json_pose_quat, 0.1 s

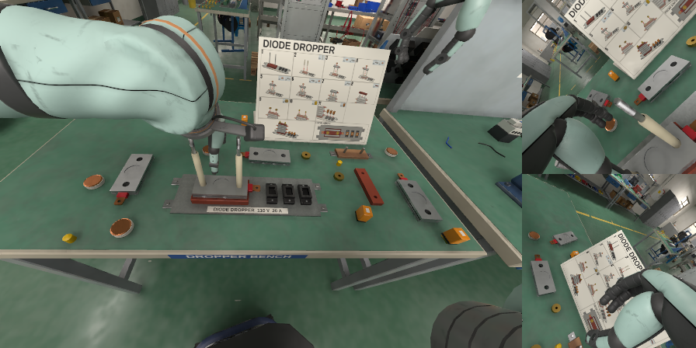R 468 -370 321, 0 0 -100, 98 21 0, 32, tips 13 17 105, 20 62 105, 5 62 105. L 502 -41 148, 0 1 -100, -97 24 0, 72, tips 12 3 104, 20 -81 105, 6 -82 105. Base. Camera 236 -29 394, 60 -25 -76, -29 -95 9
{"right": {"position": [0.468, -0.370, 0.321], "rotation": [0.000, -0.629, -0.777, 0.000], "gripper": 0.032, "thumb": [0.013, 0.017, 0.105], "index": [0.020, 0.062, 0.105], "middle": [0.005, 0.062, 0.105]}, "left": {"position": [0.502, -0.041, 0.148], "rotation": [0.004, -0.616, 0.788, 0.002], "gripper": 0.072, "thumb": [0.012, 0.003, 0.104], "index": [0.020, -0.081, 0.105], "middle": [0.006, -0.082, 0.105]}, "base": [0.000, 0.000, 0.000]}

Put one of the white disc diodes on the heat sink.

{"right": {"gripper": 0.033, "thumb": [0.013, 0.016, 0.104]}, "left": {"position": [0.512, -0.041, 0.189], "rotation": [0.005, -0.590, 0.808, 0.002], "thumb": [0.012, 0.004, 0.104]}}
